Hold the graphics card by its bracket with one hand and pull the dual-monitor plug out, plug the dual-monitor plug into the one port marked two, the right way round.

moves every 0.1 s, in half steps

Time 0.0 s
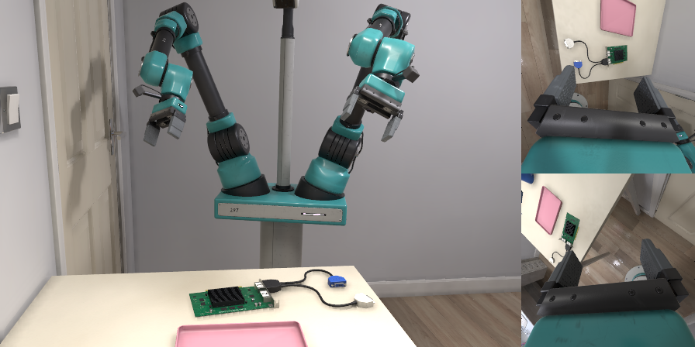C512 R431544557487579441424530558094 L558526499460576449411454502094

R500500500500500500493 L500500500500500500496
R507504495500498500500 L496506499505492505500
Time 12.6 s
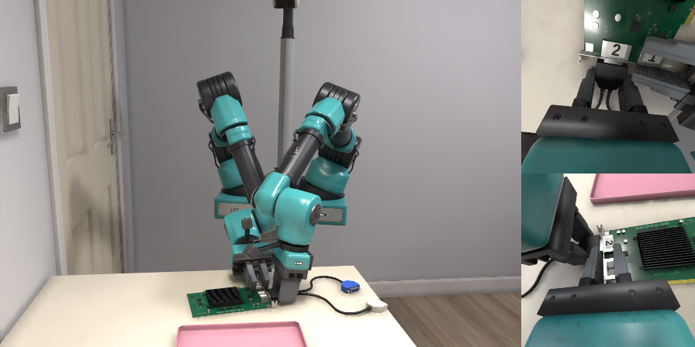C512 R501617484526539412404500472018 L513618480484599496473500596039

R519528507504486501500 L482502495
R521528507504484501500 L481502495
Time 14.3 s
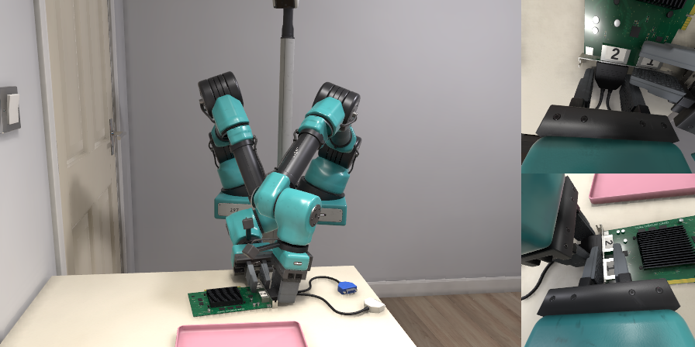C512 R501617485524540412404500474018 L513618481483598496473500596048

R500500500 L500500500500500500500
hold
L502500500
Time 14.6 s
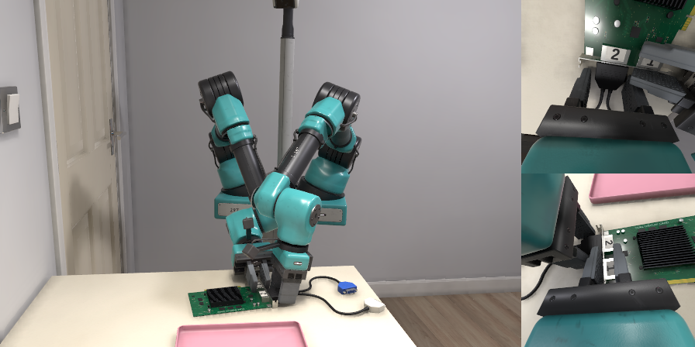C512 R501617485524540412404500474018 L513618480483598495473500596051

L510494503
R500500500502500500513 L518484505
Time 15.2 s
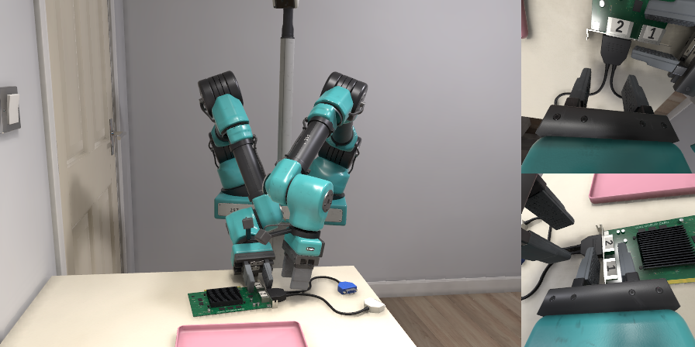C512 R501617485524541412404500474031 L521609481483598495473500596051

R497488508 L540432492
R493476517 L538436491
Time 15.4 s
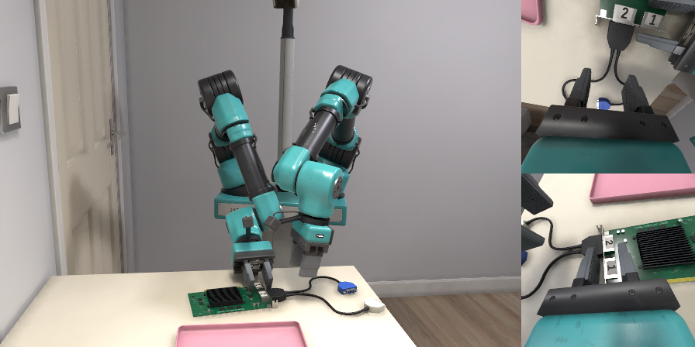C512 R501615485524541412404500474031 L525601481483598495473500596051

R489458535 L529450494
R483442548 L521462495
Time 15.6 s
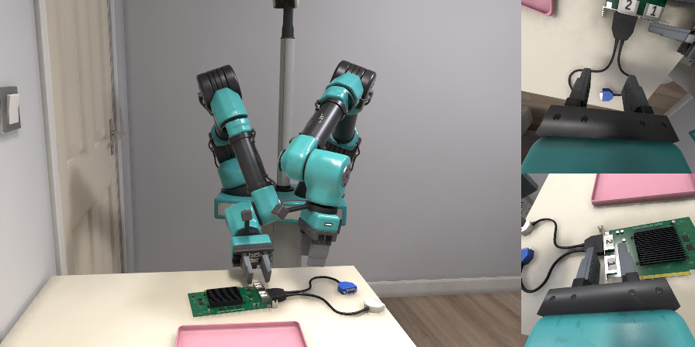C512 R500611489524541412404500474031 L528595480483598495473500596051

R481436548 L513478496
R482442542 L509488497
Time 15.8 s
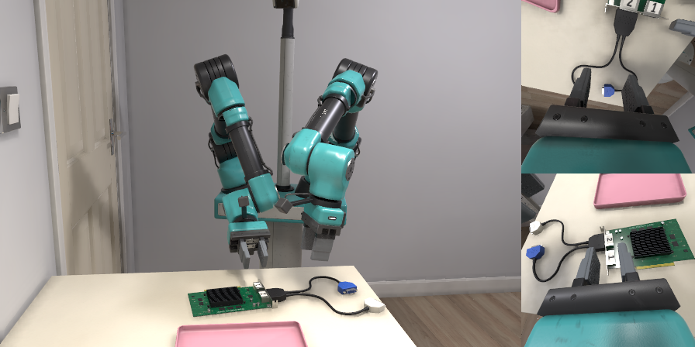C512 R498604494524541412404500474031 L530593480483598495473500596051

R487456530
R493474517 L500498500
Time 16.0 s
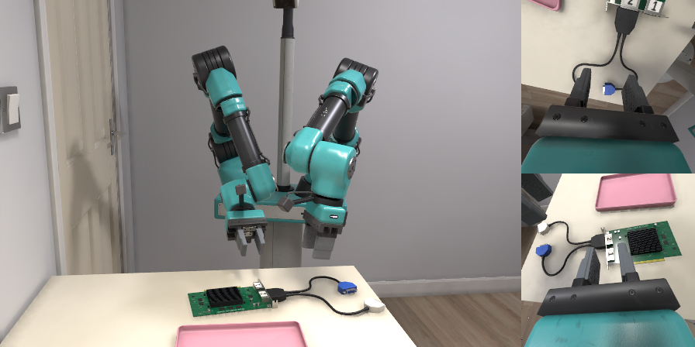C512 R496599498524541412404500474031 L530592479483598495473500596051

R497490508
hold
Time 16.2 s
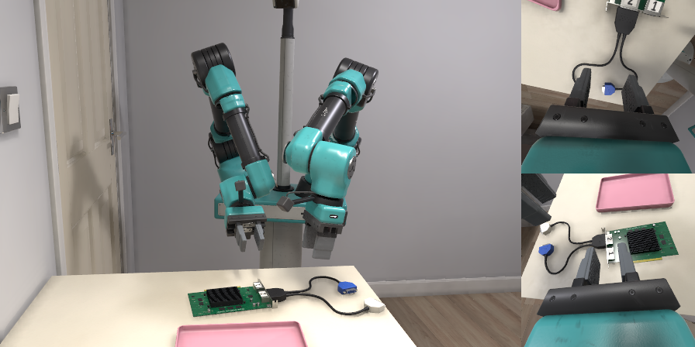C512 R496598499524541412404500474031 L530592479483598495473500596051

hold
hold
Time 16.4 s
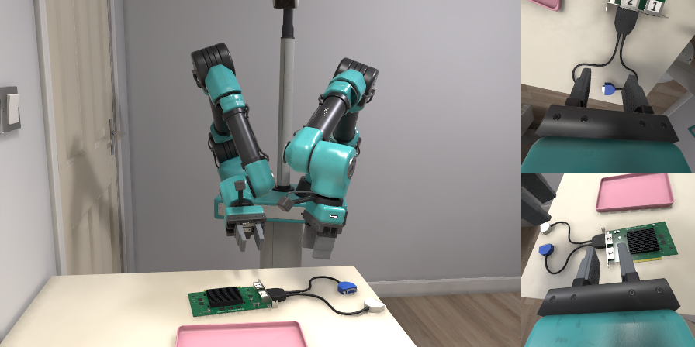C512 R496598499524541412404500474031 L530592479483598495473500596051

hold
hold
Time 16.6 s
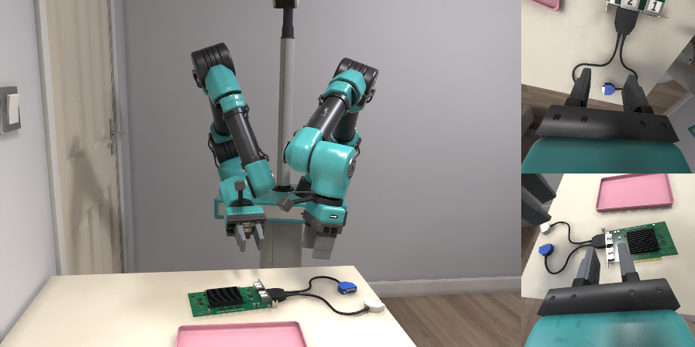C512 R496598499524541412404500474031 L530592479483598495473500596051

hold
hold
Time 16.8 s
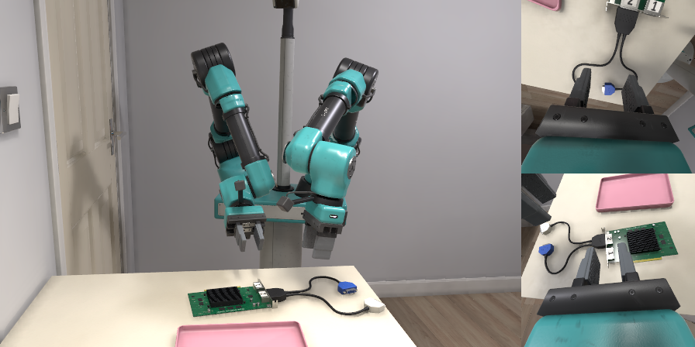C512 R496598499524541412404500474031 L530592479483598495473500596051

hold
hold
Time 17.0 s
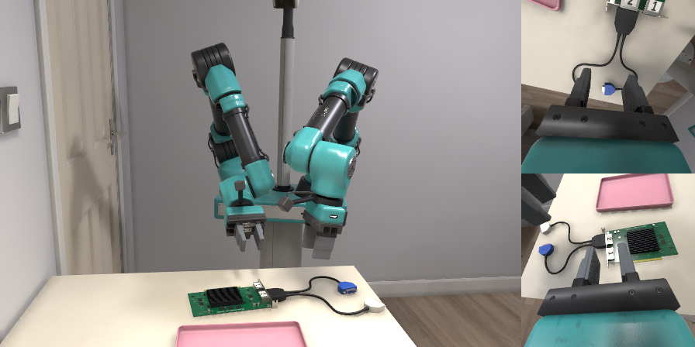C512 R496598499524541412404500474031 L530592479483598495473500596051

done
